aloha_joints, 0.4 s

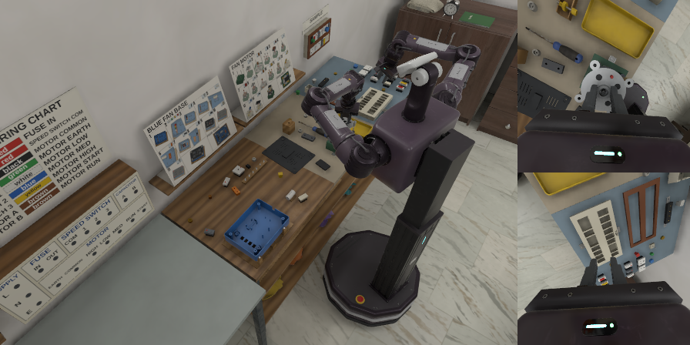R joints 128 74 -127 97 -76 -6 21, 516 -477 237, 30 -16 -94, 95 1 30, 24. L joints 103 -6 -104 81 -68 9 125, 456 -145 182, 11 -14 -98, -81 -58 -1, 24. Torso joints 760. Base. Camera -436 1002 1440, 54 -37 -76, -61 -79 -6
[1.792, -0.112, -1.822, 1.412, -1.185, 0.151, 2.179, 0.22, 2.237, 1.296, -2.219, 1.692, -1.319, -0.098, 0.367, 0.22, 0.760, 0.000, 0.000, 0.000]

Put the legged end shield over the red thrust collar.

[1.776, -0.115, -1.834, 1.405, -1.173, 0.138, 2.174, 0.00, 2.236, 1.296, -2.219, 1.692, -1.318, -0.098, 0.367, 0.22, 0.760, 0.000, 0.000, 0.000]
